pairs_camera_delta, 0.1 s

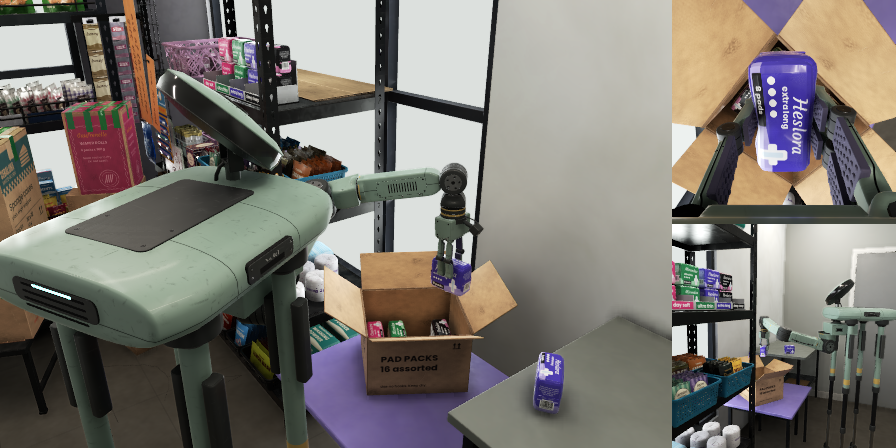R 310 114 1480, 6 93 36, -73 29 -62, 45. Base. Camera 1641, -2 -92 -40

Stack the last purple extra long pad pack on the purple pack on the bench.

position x=+11 y=+4 z=-32 rotation rx=-0.2 ry=-8.8 rz=-3.8 grip=-1 | base forward=+0 left=+0 turn_left=+0.0
